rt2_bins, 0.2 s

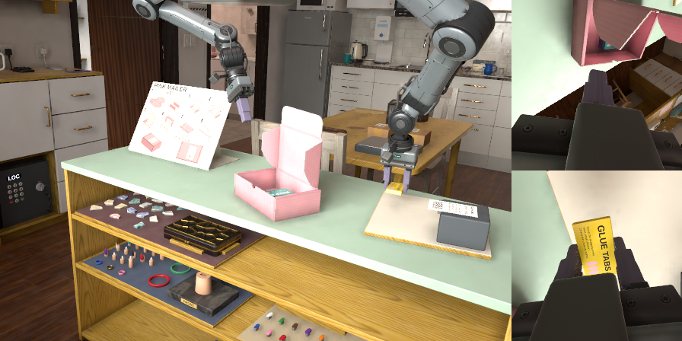R 429 -246 74, 20 7 -98, 33 -94 0, 43. L 209 176 225, -13 -52 -85, -20 -82 53, 0. Base. Camera -761 -889 509, 66 69 -30, 73 -68 4

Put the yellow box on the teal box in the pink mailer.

0 102 132 149 128 128 116 164 128 128 128 128 128 128 255 128 128 128
